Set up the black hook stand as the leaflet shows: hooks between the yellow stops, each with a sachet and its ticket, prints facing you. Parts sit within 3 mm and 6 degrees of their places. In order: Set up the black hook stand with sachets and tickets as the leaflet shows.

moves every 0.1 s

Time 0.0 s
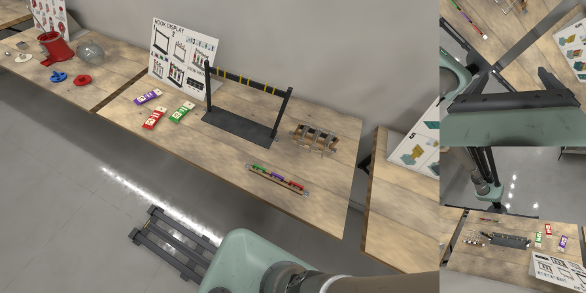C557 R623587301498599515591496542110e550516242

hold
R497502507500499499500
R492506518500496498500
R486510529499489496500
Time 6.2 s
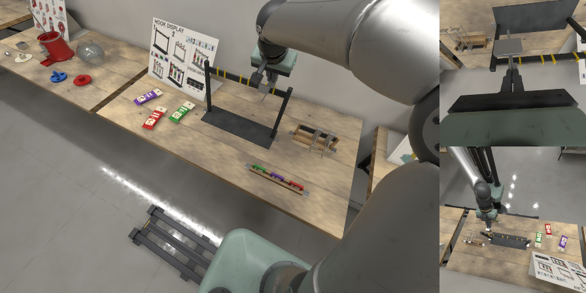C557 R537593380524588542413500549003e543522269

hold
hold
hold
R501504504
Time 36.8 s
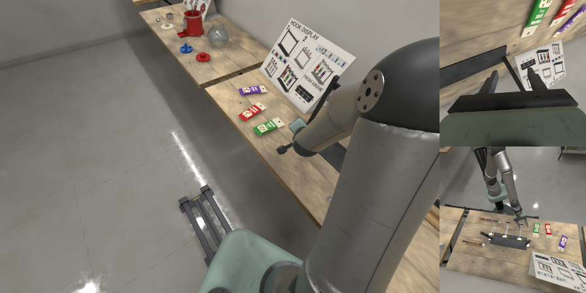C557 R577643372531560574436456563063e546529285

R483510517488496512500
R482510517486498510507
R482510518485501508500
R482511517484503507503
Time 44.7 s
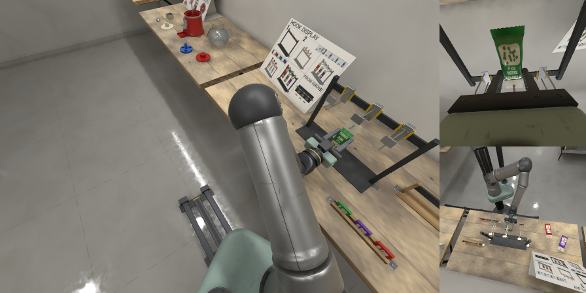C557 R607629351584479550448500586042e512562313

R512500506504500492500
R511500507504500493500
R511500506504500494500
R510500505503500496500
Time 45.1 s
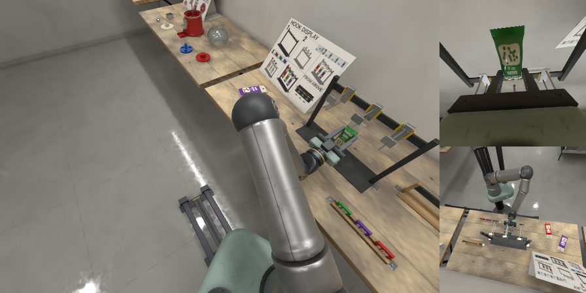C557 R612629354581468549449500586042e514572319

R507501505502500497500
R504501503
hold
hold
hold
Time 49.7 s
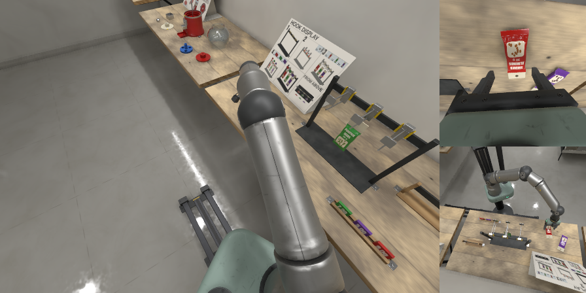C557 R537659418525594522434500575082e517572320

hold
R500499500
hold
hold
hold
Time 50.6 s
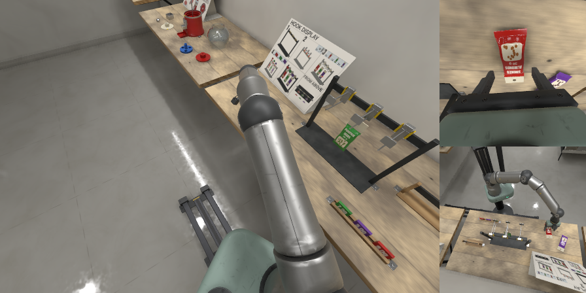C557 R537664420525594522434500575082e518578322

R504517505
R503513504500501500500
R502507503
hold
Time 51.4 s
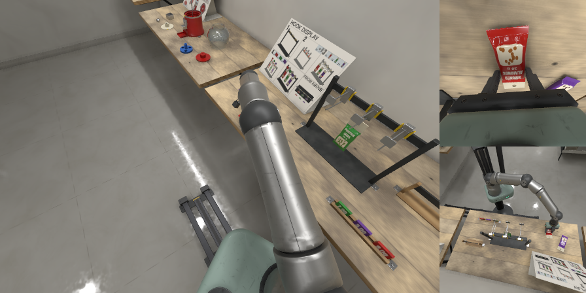C557 R539670422526594522435500576051e519583325

hold
hold
hold
R500487500501500500500
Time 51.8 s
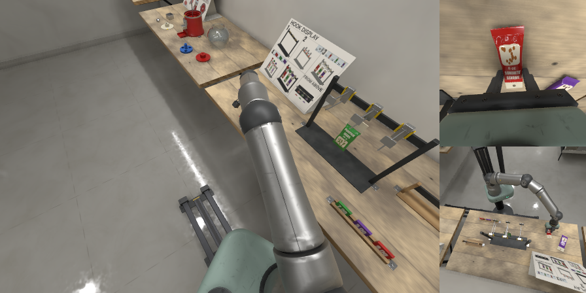C557 R539671422526594522435500576042e519583325

R501473498502500501500
R503465493505499504500
R505467488508497506500
R507473484511494507500
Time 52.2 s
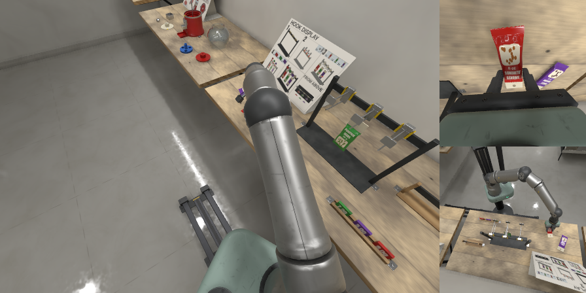C557 R541657419520593530434490575042e521567318

R508479482513492507500
R509483480514492505500
R509485478515491504500
R511487477515491502500
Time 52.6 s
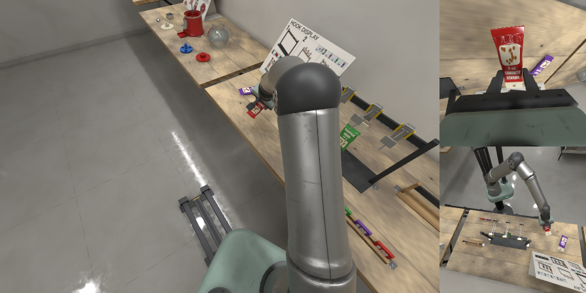C557 R545649410507585552427469561042e532547306

R514487476516493500500
R514488475516496497500
R516488475516500495500
R515489476515503493500
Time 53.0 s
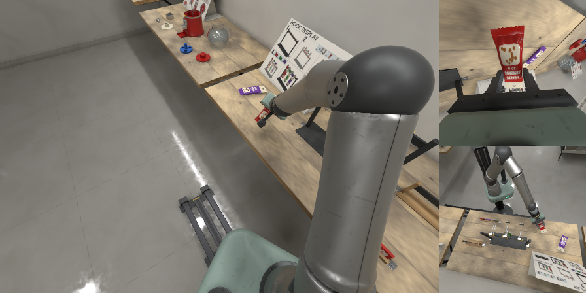C557 R551644399507570572422459547042e544536295

R516490478514506491500
R516491480512509490500
R516492482510511489500
R515492483508512488500
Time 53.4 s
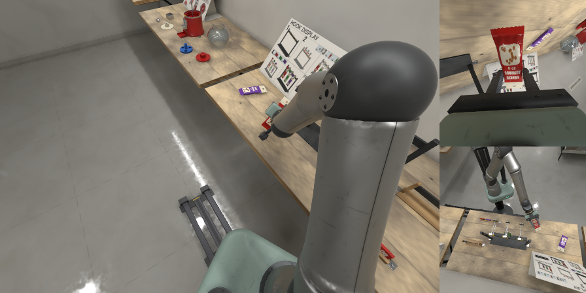C557 R558639390525553581422462549042e536534291

R514493484507512488500e479503501
R515493484506512487500
R515493484505513487500
R512493485504513487500
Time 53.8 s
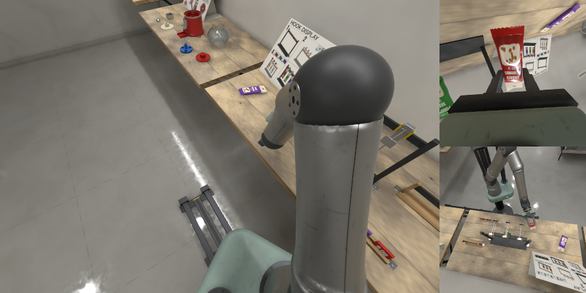C557 R564636383546540580424470558042e527535292

R513494486503512486500
R513494486503512486500
R512493485502512486500
R512492485501512486500
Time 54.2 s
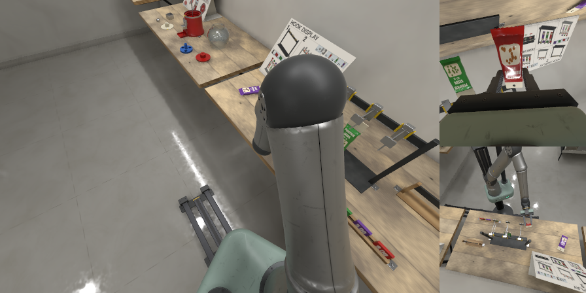C557 R570633375569522569432484572042e519539295

R513493485501511486500
R516492484501511486500
R519490484500510487500
R519492487500508490500
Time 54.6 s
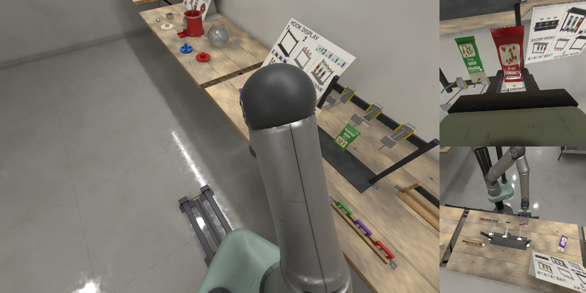C557 R578629368582506557443497582042e515544298

R517494491500507493500
R510497496
hold
R500499499501500500500
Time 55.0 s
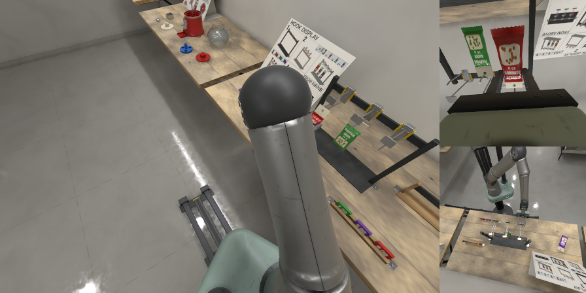C557 R582627366586500552448500586042e515545300

hold
hold
R506502504500500499500
R512503507501500498500
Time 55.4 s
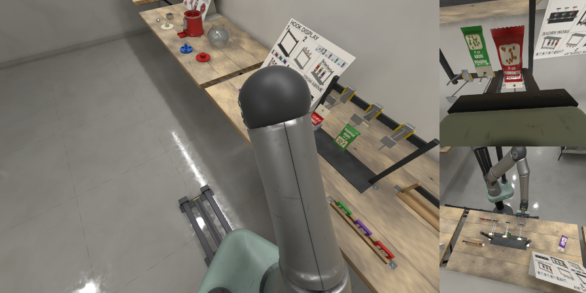C557 R583627366585499552448500585042e515546301

R512504508502500498500
R510503506502499497500
R508503505502499496500
R508503505502500496500
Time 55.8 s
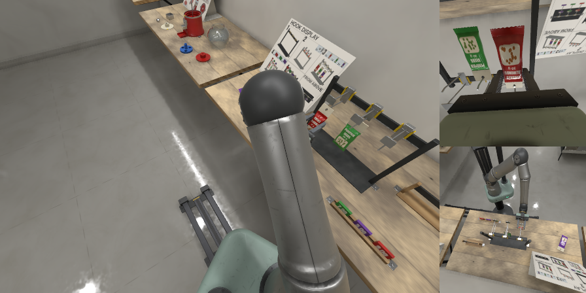C557 R588629369585494552448500585042e515551306

R509502505503500495500
R510501506504500494500
R510500507504500493500
R510500507504500493500
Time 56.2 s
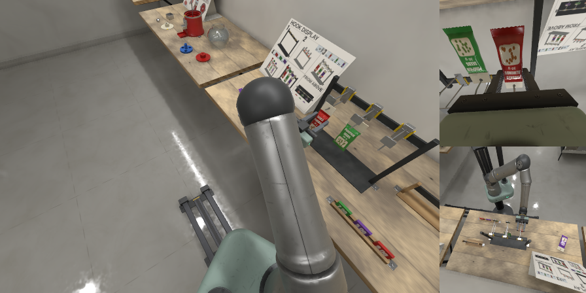C557 R592629372584483551448500585042e515558311

R511500506504500493500
R512500506505500492500
R511500507505500493500
R510501507504500494500
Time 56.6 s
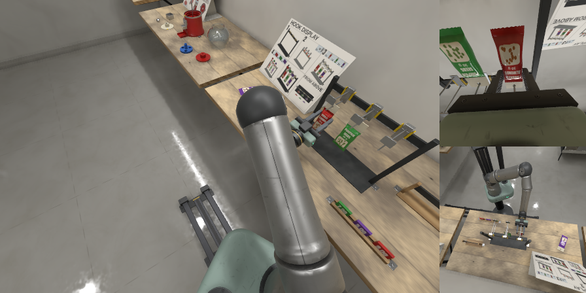C557 R597630375582471550448500585042e516568317

R509500505503500495500
R509501504501500497500
hold
R501501501
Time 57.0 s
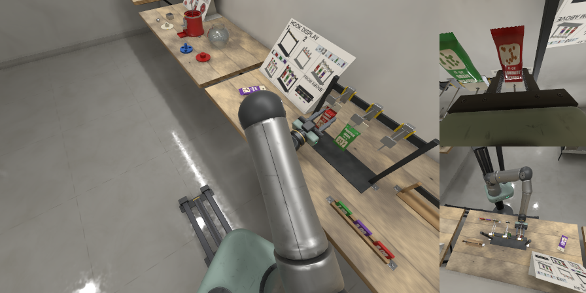C557 R601630377580465549448500585042e518572320

hold
R500500500
R500499500500500500534
hold
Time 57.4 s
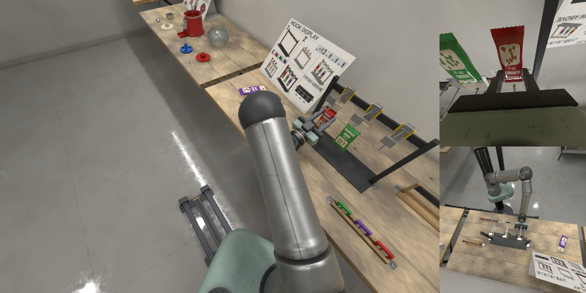C557 R601630377580465549448500585042e518572320

R500500500
hold
hold
hold
R488500493
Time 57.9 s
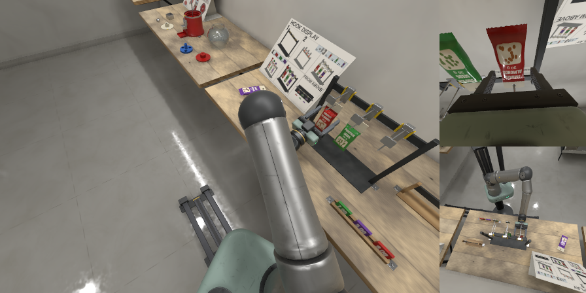C557 R601630377580465549448500585076e518572320

R474500485500499500500
R464500482498496503500
R461501484495494506500
R463502488494491509500
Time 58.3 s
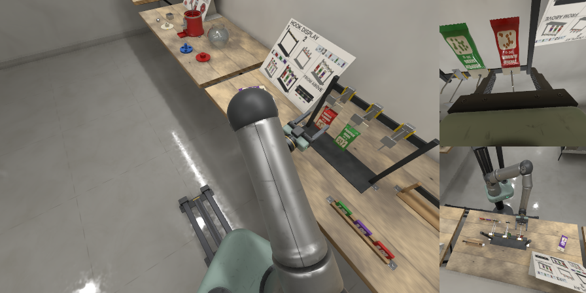C557 R589630370579469553444500583076e510565313

R468502493494489511500
R474502496495488512500
R477503499495488513500
R478504500495488513500
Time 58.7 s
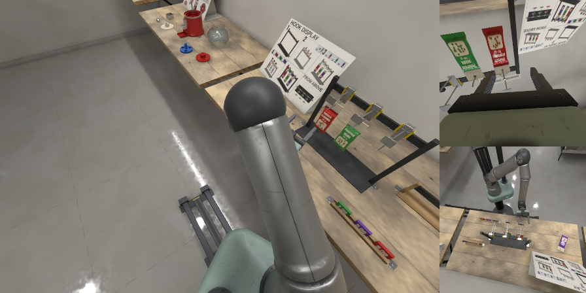C557 R574631367571491570430496571076e510552304

R479503499495488512500
R479503500495487512500
R479503500495487513500
R478503499495487513500
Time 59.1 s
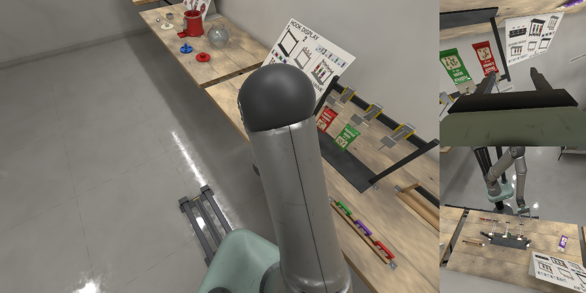C557 R564633367556509582419486557076e515542296

R478503499494487512500
R478504500494487511500
R478504500494487511500
R478504499493487511500
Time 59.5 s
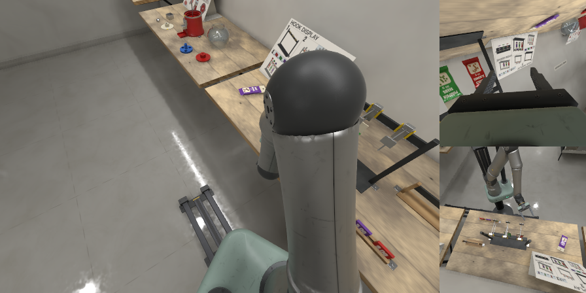C557 R554634367536525590413475542076e521534288

R476504498492486511500
R476505498492486511500
R476505498491487510503
R474506498490487509500
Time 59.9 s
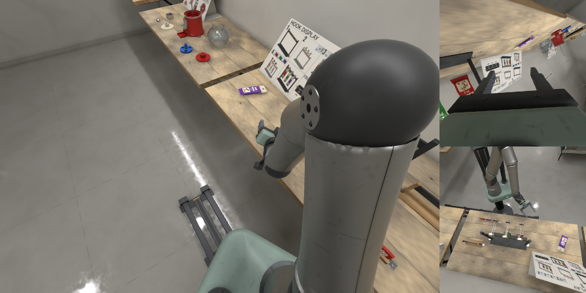C557 R543636366512540591410465527079e529528281

R473506497489488509500
R471507496488489508500
R469507495487489508500
R466508495485490507500
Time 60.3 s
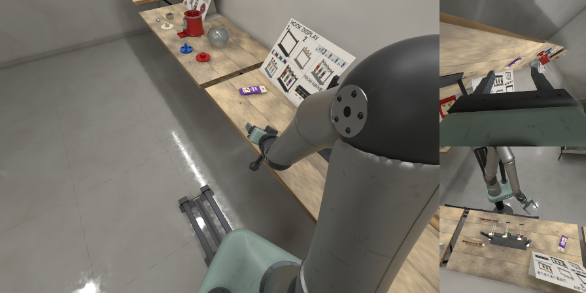C557 R530640364490556582411457518079e534525276

R464510494484492505500
R462511493483495503500
R461512492482498501503
R460513491482501498500
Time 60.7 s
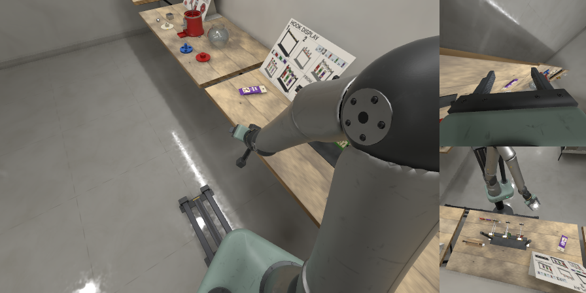C557 R515644361481572566412457521079e533525275

R459514491482503496500
R460514491483504494500
R463514491484505492500e459511503
R463514490485504490500
